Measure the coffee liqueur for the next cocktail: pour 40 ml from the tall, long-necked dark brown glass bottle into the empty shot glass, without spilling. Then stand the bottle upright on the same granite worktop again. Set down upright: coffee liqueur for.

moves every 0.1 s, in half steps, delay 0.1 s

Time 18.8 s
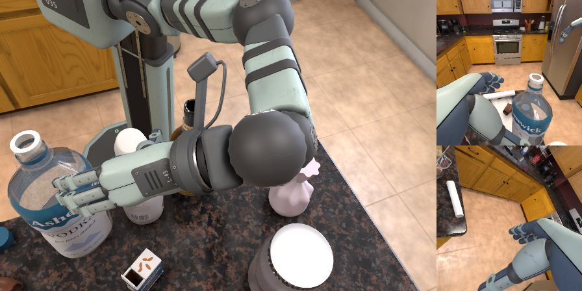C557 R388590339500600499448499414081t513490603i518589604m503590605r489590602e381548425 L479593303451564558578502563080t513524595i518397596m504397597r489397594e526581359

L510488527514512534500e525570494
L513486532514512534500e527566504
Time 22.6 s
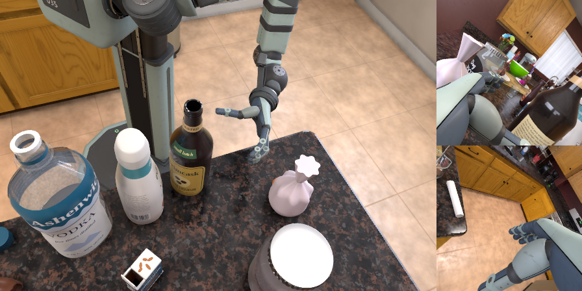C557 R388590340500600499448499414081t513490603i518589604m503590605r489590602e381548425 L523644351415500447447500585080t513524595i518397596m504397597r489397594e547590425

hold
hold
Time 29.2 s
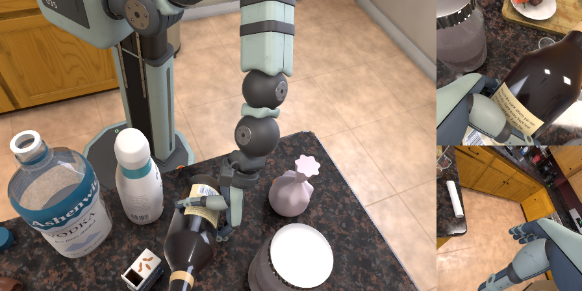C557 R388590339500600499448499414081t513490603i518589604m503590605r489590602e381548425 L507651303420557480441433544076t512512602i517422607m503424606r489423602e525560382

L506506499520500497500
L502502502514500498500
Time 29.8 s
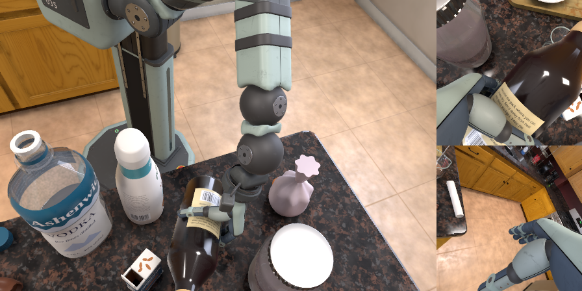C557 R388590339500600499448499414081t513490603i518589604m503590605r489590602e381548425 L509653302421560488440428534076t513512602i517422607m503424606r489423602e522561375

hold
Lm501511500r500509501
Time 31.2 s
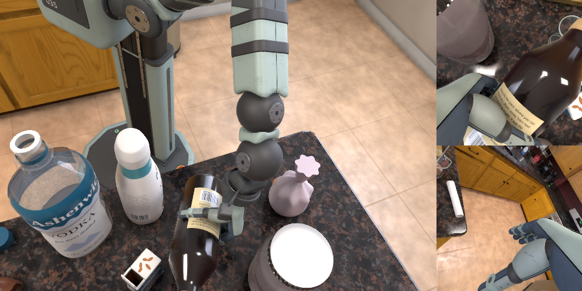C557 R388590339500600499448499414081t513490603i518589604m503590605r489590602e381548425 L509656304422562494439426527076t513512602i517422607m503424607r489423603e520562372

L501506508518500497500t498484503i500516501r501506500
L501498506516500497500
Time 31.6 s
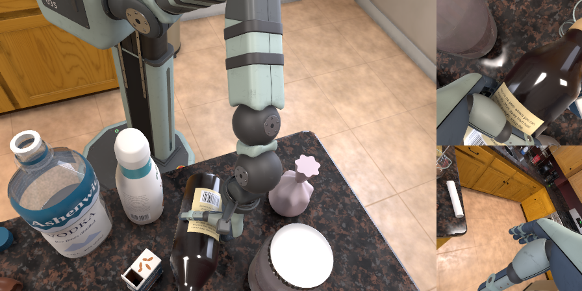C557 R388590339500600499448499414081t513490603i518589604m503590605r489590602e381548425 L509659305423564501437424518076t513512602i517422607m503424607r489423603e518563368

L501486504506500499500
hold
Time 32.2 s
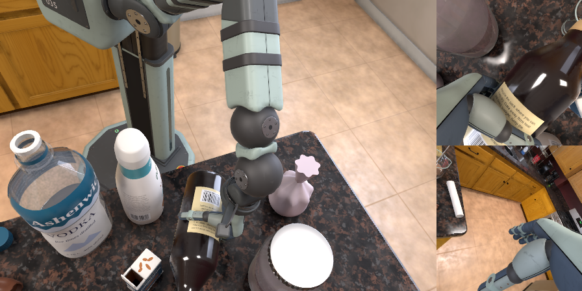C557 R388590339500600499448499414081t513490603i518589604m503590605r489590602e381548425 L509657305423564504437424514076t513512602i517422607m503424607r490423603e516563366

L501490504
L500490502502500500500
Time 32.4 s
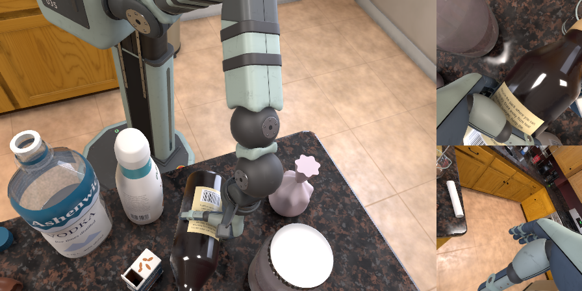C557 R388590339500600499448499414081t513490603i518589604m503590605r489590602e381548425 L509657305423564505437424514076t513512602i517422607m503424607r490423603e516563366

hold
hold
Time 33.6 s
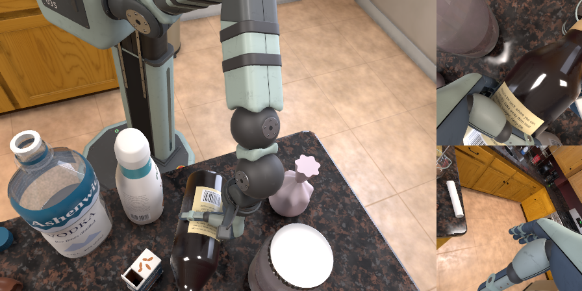C557 R388590339500600499448499414081t513490603i518589604m503590605r489590602e381548425 L509657305423564505437424513076t513512602i517422607m503424607r490423603e516563366

L499492504502500500500
hold
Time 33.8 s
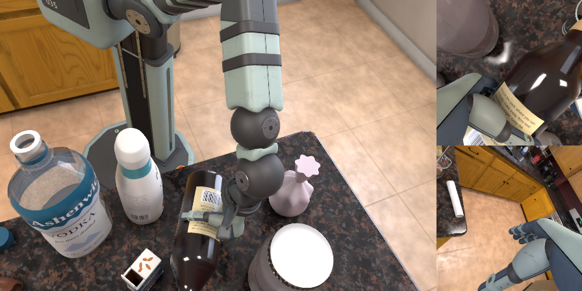C557 R388590339500600499448499414081t513490603i518589604m503590605r489590602e381548425 L509657305423564505437424513076t513512602i517422607m503424607r490423603e516563366

hold
L501492504
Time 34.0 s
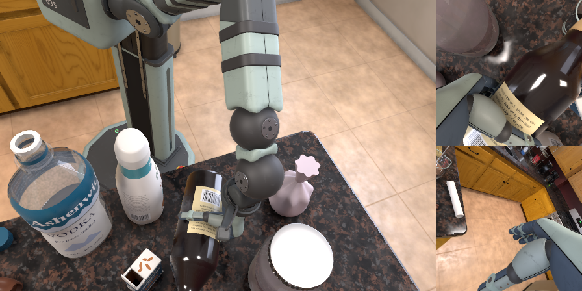C557 R388590339500600499448499414081t513490603i518589604m503590605r489590602e381548425 L509657305423564506437424512076t513512602i517422607m503424607r490423603e516563366

hold
hold
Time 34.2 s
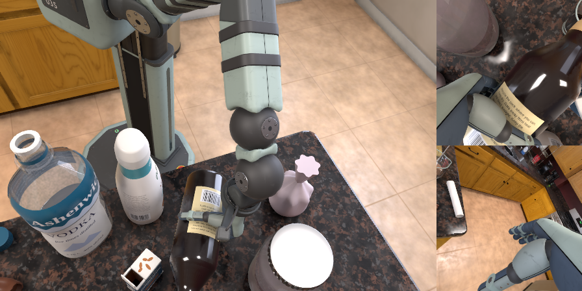C557 R388590339500600499448499414081t513490603i518589604m503590605r489590602e381548425 L509656305423564506437424512076t513512602i517422607m503424607r490423603e516563366

hold
hold
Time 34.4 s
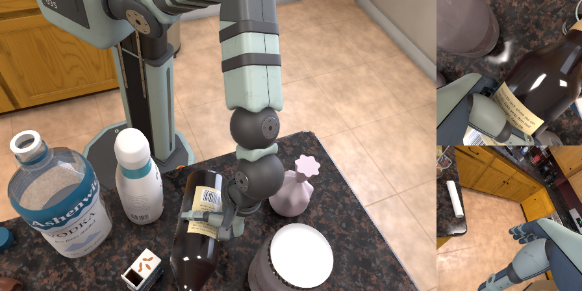C557 R388590339500600499448499414081t513490603i518589604m503590605r489590602e381548425 L509656305423564506437424512076t513512602i517422607m503424607r490423603e516563366

L501492504
L501492504502500500500
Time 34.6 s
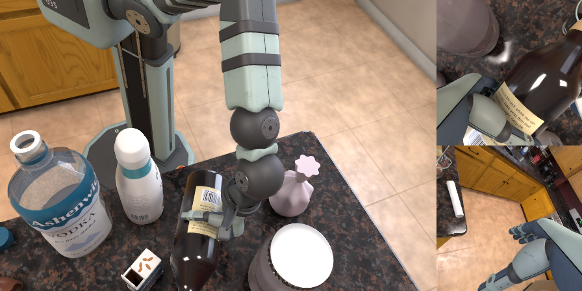C557 R388590339500600499448499414081t513490603i518589604m503590605r489590602e381548425 L509656305424564506437424512076t513512602i517422607m503424607r490423603e516563366

hold
hold
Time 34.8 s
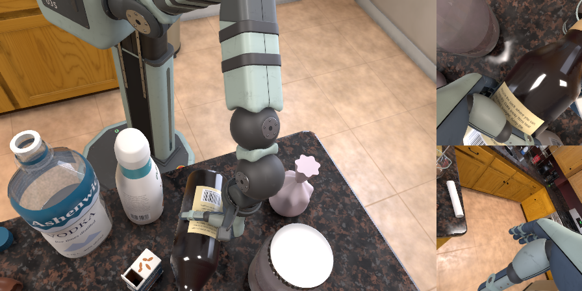C557 R388590339500600499448499414081t513490603i518589604m503590605r489590602e381548425 L509656305424564506437423512076t513512602i517422607m503424607r490423603e515563366

hold
hold
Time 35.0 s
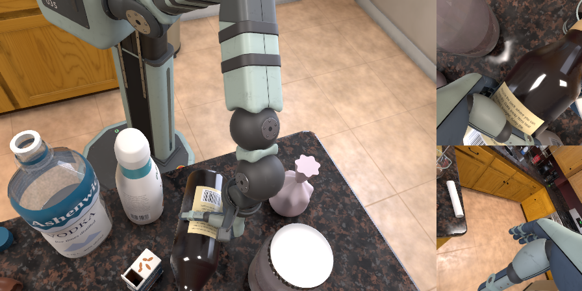C557 R388590339500600499448499414081t513490603i518589604m503590605r489590602e381548425 L509656305424564506437423512076t513512602i517422607m503424607r490423603e515563365

hold
L499492504
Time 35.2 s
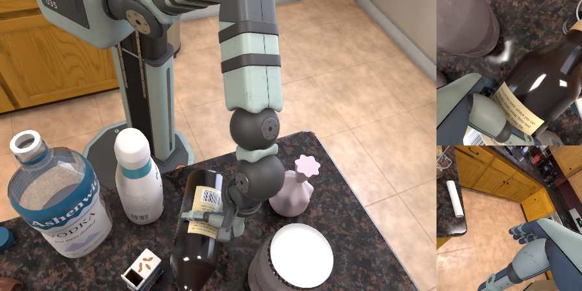C557 R388590339500600499448499414081t513490603i518589604m503590605r489590602e381548425 L509656305424564506437423512076t513512602i517422607m503424607r490423603e515563365

hold
Li501517501
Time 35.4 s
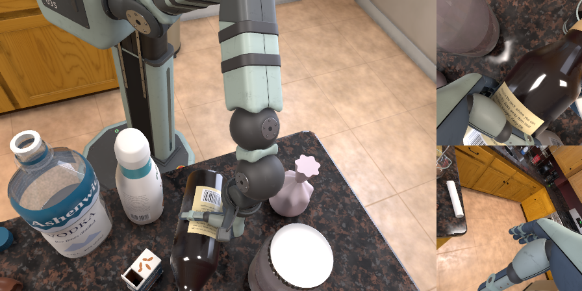C557 R388590339500600499448499414081t513490603i518589604m503590605r489590602e381548425 L509656305424564506437423512076t513512602i517422607m503424607r490423603e515563365

hold
hold
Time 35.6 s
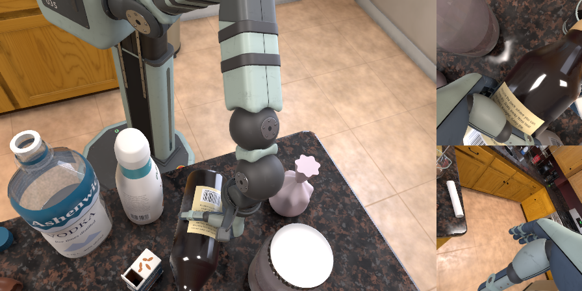C557 R388590339500600499448499414081t513490603i518589604m503590605r489590602e381548425 L509656305424564506437423512076t513512602i518422607m504424607r490423603e515563365

hold
hold
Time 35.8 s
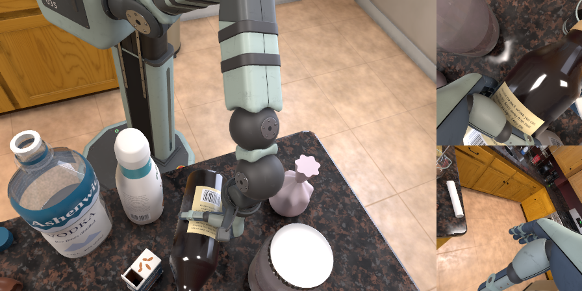C557 R388590339500600499448499414081t513490603i518589604m503590605r489590602e381548425 L509656305424564506437423512076t513512602i518422607m504424607r490423603e515563365

hold
hold
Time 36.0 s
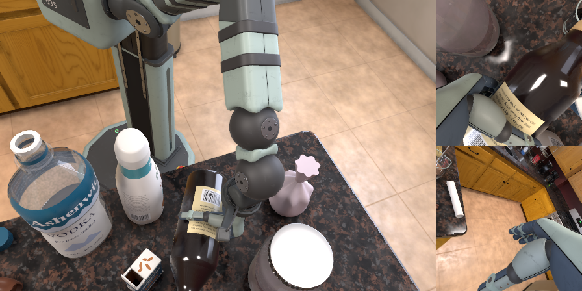C557 R388590339500600499448499414081t513490603i518589604m503590605r489590602e381548425 L509656305424564506437423512076t513512602i518422607m504424607r490423603e515563365

hold
hold
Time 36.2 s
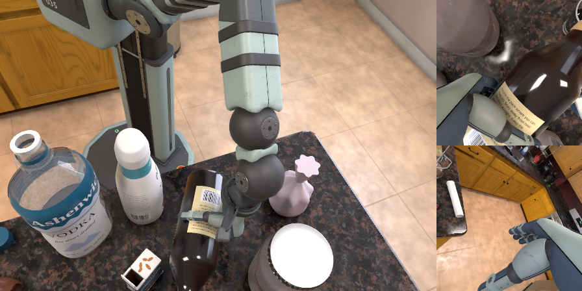C557 R388590339500600499448499414081t513490603i518589604m503590605r489590602e381548425 L509656305424564506437423512076t513512602i518422607m504424607r490423603e515563365

hold
hold
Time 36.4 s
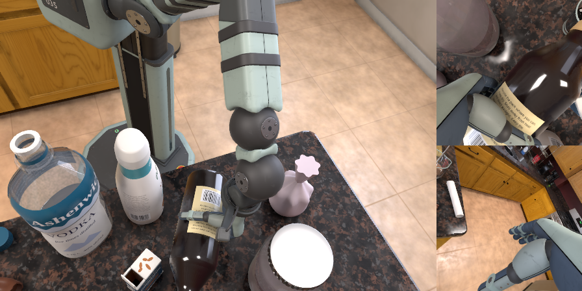C557 R388590339500600499448499414081t513490603i518589604m503590605r489590602e381548425 L509656305424564506437423512076t513512602i518422607m504424607r490423603e515563365

hold
hold
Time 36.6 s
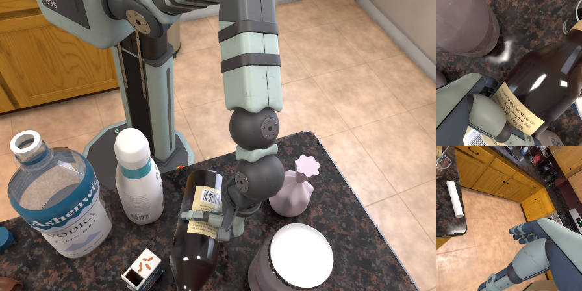C557 R388590339500600499448499414081t513490603i518589604m503590605r489590602e381548425 L509656305424564506437423512076t513512602i518422607m504424607r490423603e515563365

hold
hold
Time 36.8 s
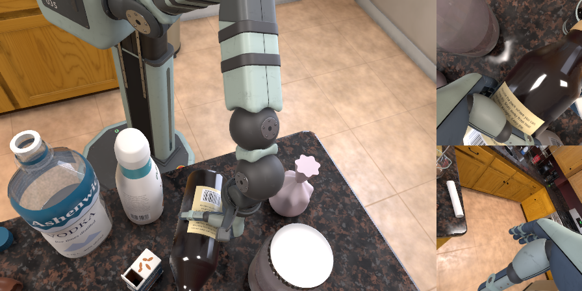C557 R388590339500600499448499414081t513490603i518589604m503590605r489590602e381548425 L509656305424564506437423512076t513512602i518422607m504424607r490423603e515563365

hold
hold
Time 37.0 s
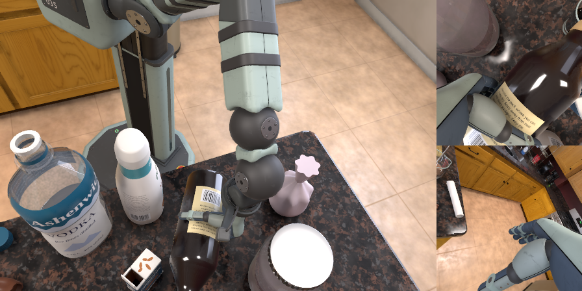C557 R388590339500600499448499414081t513490603i518589604m503590605r489590602e381548425 L509656305424564506437423512076t513512602i518422607m504424607r490423603e515563365

hold
hold
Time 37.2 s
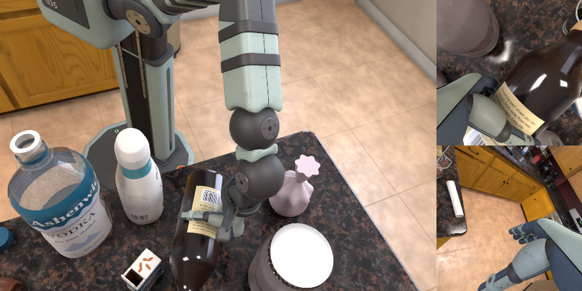C557 R388590339500600499448499414081t513490603i518589604m503590605r489590602e381548425 L509656305424564506437423512076t513512602i518422607m504424607r490423603e515563365

hold
hold
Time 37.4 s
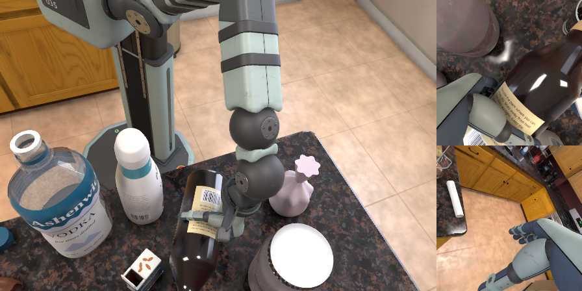C557 R388590339500600499448499414081t513490603i518589604m503590605r489590602e381548425 L509656305424564506437423512076t513512602i518422607m504424607r490423603e515563365

hold
hold
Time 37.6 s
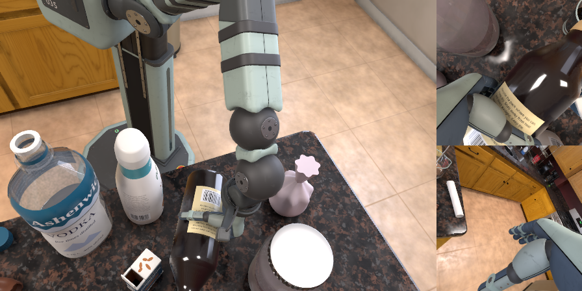C557 R388590339500600499448499414081t513490603i518589604m503590605r489590602e381548425 L509656305424564506437423512076t513512602i518422607m504424607r490423603e515563365

hold
hold
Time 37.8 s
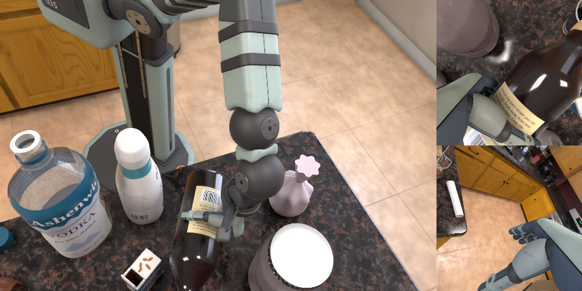C557 R388590339500600499448499414081t513490603i518589604m503590605r489590602e381548425 L509656305424564506437423512076t513512602i518422607m504424607r490423603e515563365

hold
hold
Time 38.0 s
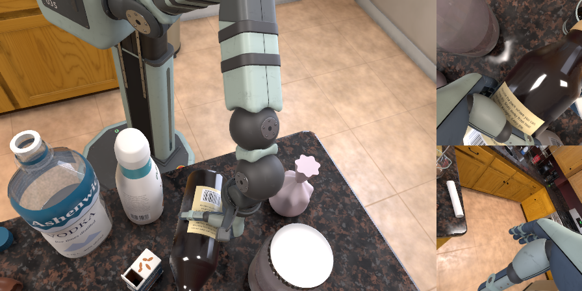C557 R388590339500600499448499414081t513490603i518589604m503590605r489590602e381548425 L509656305424564506437423512076t513512602i518422607m504424607r490423603e515563365

hold
hold
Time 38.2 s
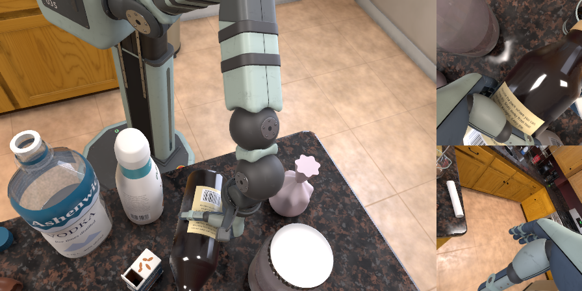C557 R388590339500600499448499414081t513490603i518589604m503590605r489590602e381548425 L509656305424564506437423512076t513512602i518422607m504424607r490423603e515563365

hold
hold
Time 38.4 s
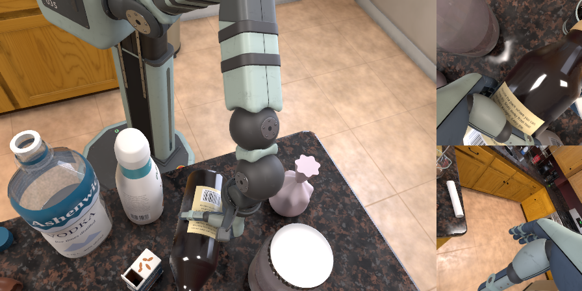C557 R388590339500600499448499414081t513490603i518589604m503590605r489590602e381548425 L509656305424564506437423512076t513512602i518422607m504424607r490423603e515563365

Lt499484503i499517501
hold
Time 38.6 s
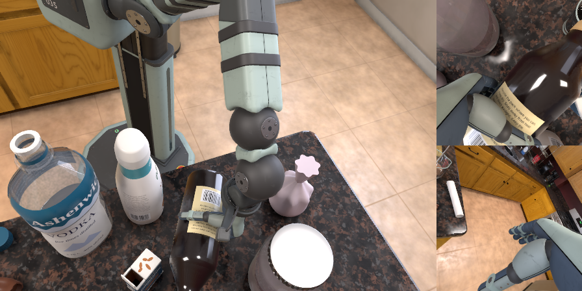C557 R388590339500600499448499414081t513490603i518589604m503590605r489590602e381548425 L509656305424564506437423512076t513512602i518422607m504424607r490423603e515563365

hold
hold
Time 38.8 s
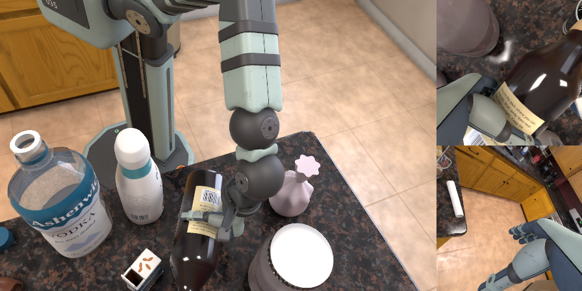C557 R388590339500600499448499414081t513490603i518589604m503590605r489590602e381548425 L509656305424564506437423512076t514512602i518422607m504424607r490423603e515563365

hold
hold
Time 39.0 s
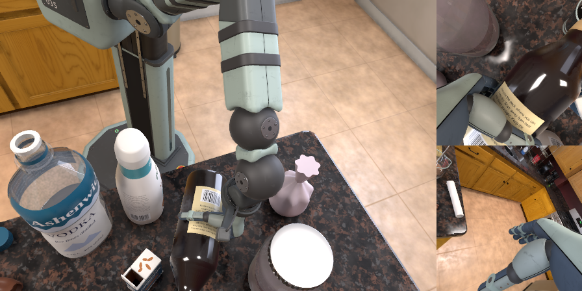C557 R388590339500600499448499414081t513490603i518589604m503590605r489590602e381548425 L509656305424564506437423512076t514512602i518422607m504424607r490423603e515563365

hold
hold
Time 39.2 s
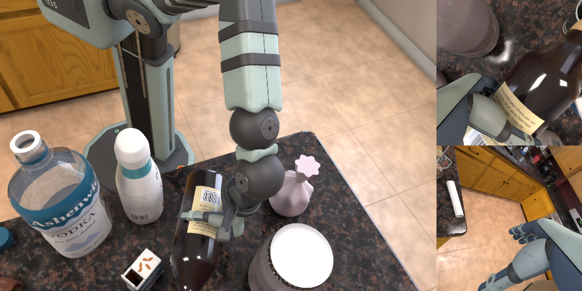C557 R388590339500600499448499414081t513490603i518589604m503590605r489590602e381548425 L509656305424564506437423512076t514512602i518422607m504424607r490423603e515563365

hold
hold
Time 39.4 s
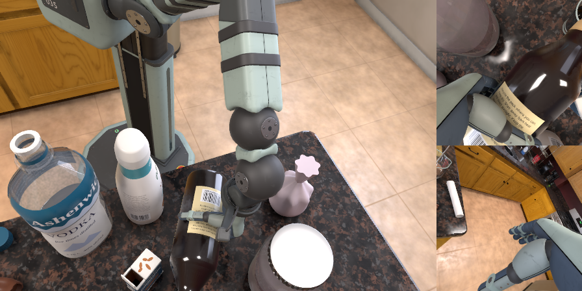C557 R388590339500600499448499414081t513490603i518589604m503590605r489590602e381548425 L509656305424564506437423512076t514512602i518422607m504424607r490423603e515563365

hold
hold
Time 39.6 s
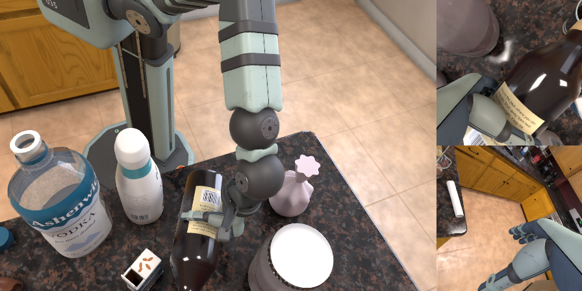C557 R388590339500600499448499414081t513490603i518589604m503590605r489590602e381548425 L509656305424564506437423512076t514512602i518422607m504424607r490423603e515563365

hold
hold
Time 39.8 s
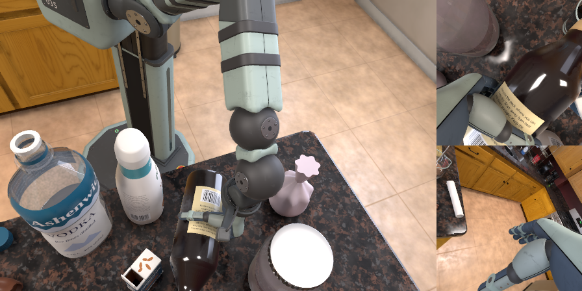C557 R388590339500600499448499414081t513490603i518589604m503590605r489590602e381548425 L509656305424564506437423512076t514512602i518422607m504424607r490423603e515563365

hold
hold
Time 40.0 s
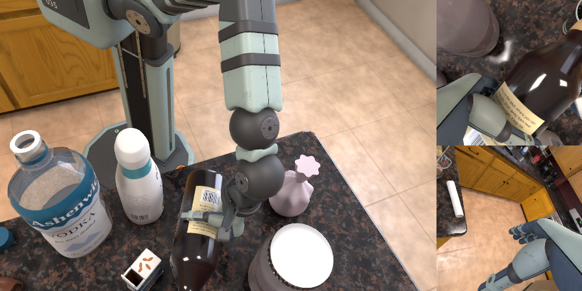C557 R388590339500600499448499414081t513490603i518589604m503590605r489590602e381548425 L509656305424564506437423512076t514512602i518422607m504424607r490423603e515563365

hold
hold
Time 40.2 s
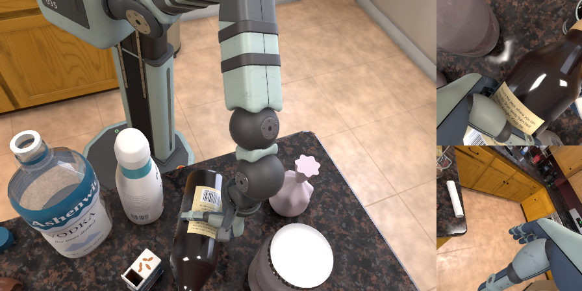C557 R388590339500600499448499414081t513490603i518589604m503590605r489590602e381548425 L509656305424564506437423512076t514512602i518422607m504424607r490423603e515563365

hold
L501496504498500500500
